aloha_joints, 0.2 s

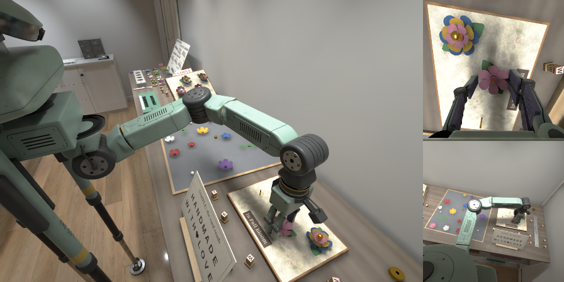R joints -5 105 90 84 74 92 3, 673 -354 904, -1 0 -100, -99 -14 1, 62. Torso joints 617. Base. Camera 397 -567 1406, 29 76 -58, 92 -38 -4
[-0.082, 1.838, 1.571, 1.466, 1.299, 1.598, 0.044, 0.51, 0.617, 0.000, 0.000, 0.000]

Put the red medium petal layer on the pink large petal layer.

[-0.082, 1.838, 1.571, 1.465, 1.299, 1.598, 0.044, 0.54, 0.617, 0.000, 0.000, 0.000]
